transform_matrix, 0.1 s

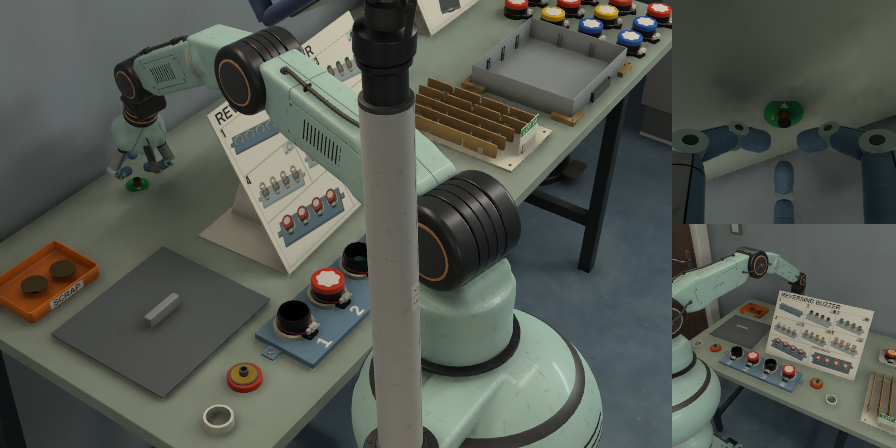R 742 -167 839, 33 -12 -94, 83 51 23, 27, tips 0 -21 132, 18 11 133, -19 11 132. Base. Camera -493 927 1996, 45 -63 -62, -81 -59 1
matrix: -0.457 0.827 0.328 0.742 0.849 0.515 -0.116 -0.167 -0.265 0.225 -0.938 0.839; gripper: 0.027; thumb: 0.000 -0.021 0.132; index: 0.018 0.011 0.133; middle: -0.019 0.011 0.132
base: 0.000 0.000 0.000

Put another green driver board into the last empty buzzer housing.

matrix: -0.444 0.838 0.316 0.740 0.861 0.497 -0.109 -0.163 -0.248 0.224 -0.943 0.820; gripper: 0.026; thumb: 0.000 -0.022 0.132
